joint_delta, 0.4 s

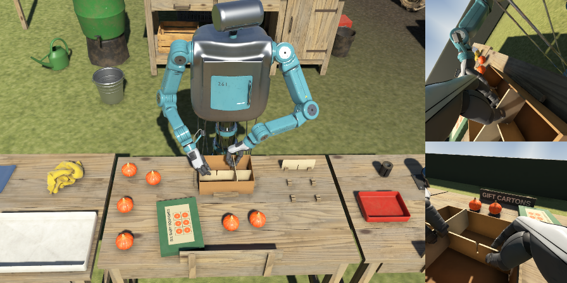R joints -9 18 -15 110 32 -47 24, 374 -112 70, 0 57 -82, 100 0 0, 4, tips 15 33 124, 16 61 126, 7 44 75. L joints 33 29 -65 106 53 -54 -40, 344 13 92, 20 -5 -98, 9 100 -3, 0, tips 16 -40 125, 21 -54 125, 4 -52 126. Torso joints 425. Base. Camera 1632 -174 1468, -72 4 -69, 4 100 2

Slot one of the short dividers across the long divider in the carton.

R500500500500500500500501t500500500i499501499m500500500 L486491490457499535470500t501490497i500506498m500505497 B500500500
